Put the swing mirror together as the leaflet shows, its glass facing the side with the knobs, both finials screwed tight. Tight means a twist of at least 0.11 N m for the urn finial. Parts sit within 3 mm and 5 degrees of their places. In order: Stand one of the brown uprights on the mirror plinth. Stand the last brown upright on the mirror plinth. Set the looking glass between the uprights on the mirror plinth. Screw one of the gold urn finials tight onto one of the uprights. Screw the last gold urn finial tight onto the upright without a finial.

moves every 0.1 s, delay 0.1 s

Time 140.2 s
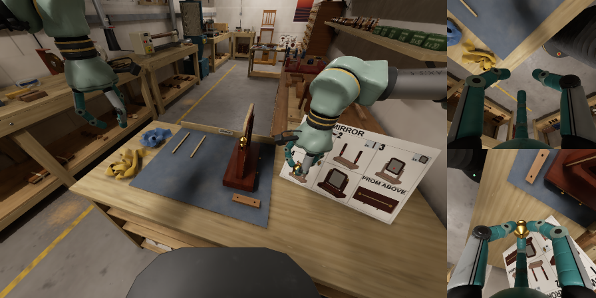C542 R559585327500600500532500595021t500482646i516509646m483510646e618519290 L430556340500600500587500451044t500530646i526485647m474485647e389510283 E500541

R538450523500502499500
R538450523500502500500
R536453521500502500500
R532458519500502499500
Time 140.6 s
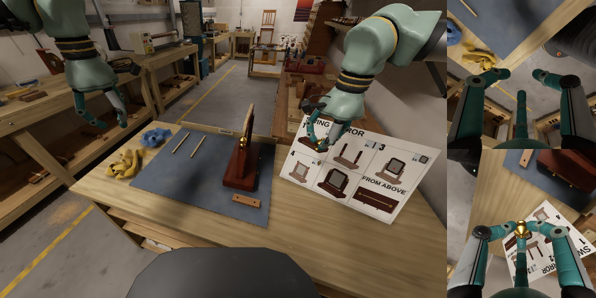C542 R572568336500600500534500594021t500482646i516509646m483510646e619512283 L430556340500600500587500451044t500530646i526485647m474485647e389510283 E500541

R525467514
R517477510
R509486505
hold
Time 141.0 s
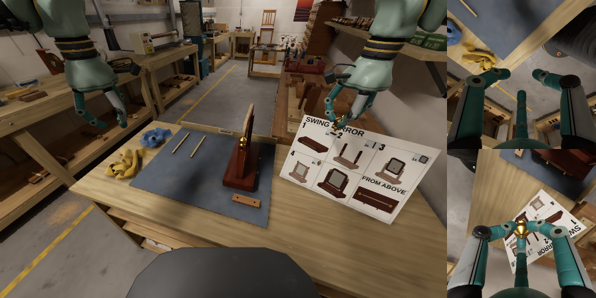C542 R582555342500600500536500593021t500482646i516509646m483510646e616506281 L430556340500600500587500451044t500530646i526485647m474485647e389510283 E500541

hold
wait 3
R499499498
R498499498
hold
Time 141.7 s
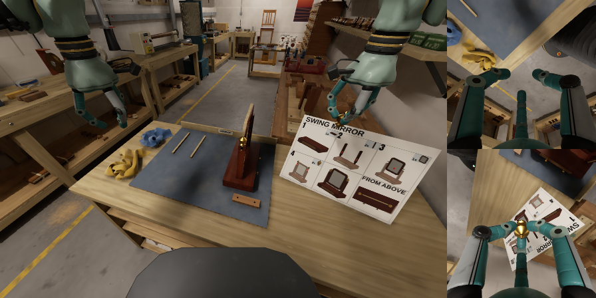C542 R583554343501600500536500593021t500482646i516509646m483510646e616506281 L430556339500600500587500451044t500530646i526485647m474485647e389510283 E500541

R499499499
hold
hold
B500500503
B500500513
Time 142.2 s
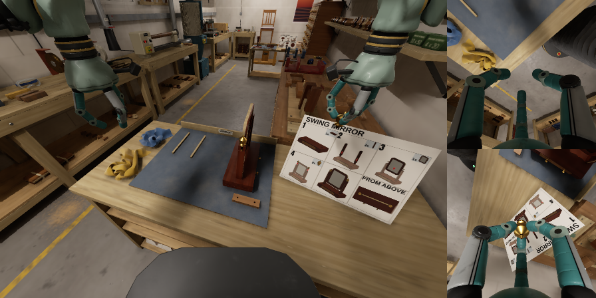C542 R582555343501600500536500593021t500482646i516509646m483510646e616506281 L430556339500600500587500451044t500530646i526485647m474485647e389510283 E500541

B500500528
B500500543
B500500556
B500500566
